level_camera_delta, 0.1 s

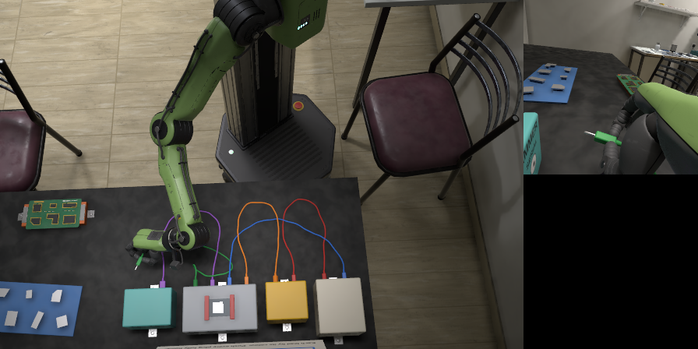R -373 1419 312, -38 87 -32, -88 -23 42, 0, tips 18 36 105, 19 55 108, 6 45 62, -10 43 55. Base. Camera 1471, -2 93 37, 100 2 0

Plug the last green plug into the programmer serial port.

R500506499507482501500t501508497i501491494m500500501r500499500 B500500500
